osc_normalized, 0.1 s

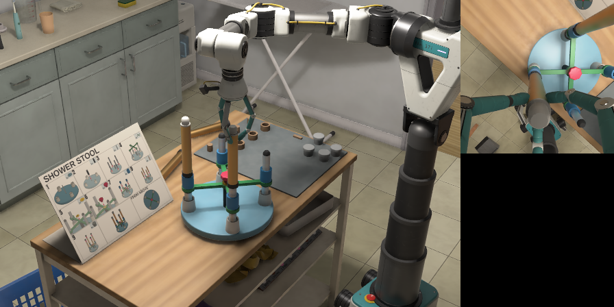R 578 -299 379, -3 -2 -100, -91 -42 4, 24, tips 0 -18 197, 16 10 198, -15 9 198. Base. Camera 1709 920 1383, -57 -62 -54, -74 68 0

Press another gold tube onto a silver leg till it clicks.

[-0.001, 0.000, -0.045, 0.000, 0.000, 0.000, 0.41, 0.000, 0.000, 0.000, 0.000, 0.000, 0.000, 0.000, 0.000, 0.000, 0.000, 0.000, 0.000]
